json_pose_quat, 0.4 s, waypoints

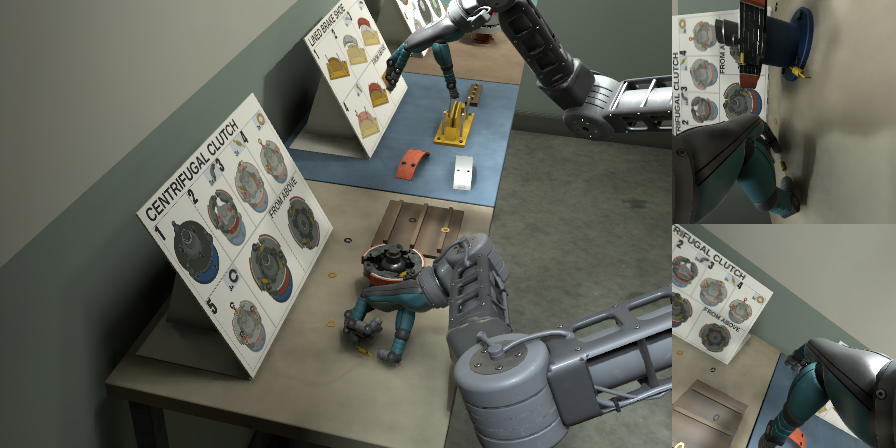R 573 -278 259, 0 0 -100, 100 0 0, 96, tips 15 -12 123, 21 106 124, 4 106 125, -13 107 122. L 537 159 2, 25 67 -69, -93 36 0, 24, tips 17 -20 106, 16 -74 108, 6 -43 74, -10 -40 66. Base. Camera 290 990 802, 28 -79 -55, -94 -34 1
{"right": {"position": [0.573, -0.278, 0.259], "rotation": [0.000, 0.707, 0.707, 0.000], "gripper": 0.096, "thumb": [0.015, -0.012, 0.123], "index": [0.021, 0.106, 0.124], "middle": [0.004, 0.106, 0.125], "ring": [-0.013, 0.107, 0.122]}, "left": {"position": [0.537, 0.159, 0.002], "rotation": [0.321, -0.521, 0.758, 0.223], "gripper": 0.024, "thumb": [0.017, -0.020, 0.106], "index": [0.016, -0.074, 0.108], "middle": [0.006, -0.043, 0.074], "ring": [-0.010, -0.040, 0.066]}, "base": [0.000, 0.000, 0.000]}

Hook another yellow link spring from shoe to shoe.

{"right": {"position": [0.574, -0.278, 0.260]}, "left": {"position": [0.538, 0.161, 0.001], "thumb": [0.017, -0.019, 0.107], "index": [0.017, -0.074, 0.108], "middle": [0.006, -0.044, 0.074]}}
